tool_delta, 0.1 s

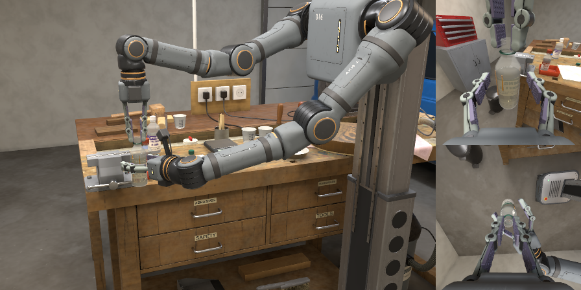R -220 307 1090, 0 100 0, 97 0 24, 18. L -220 387 1089, -70 14 70, 71 0 71, 75. Camera 571, 0 30 96, 100 0 0

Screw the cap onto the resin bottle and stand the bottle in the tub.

R500500499500500500492 L500500499500500500460
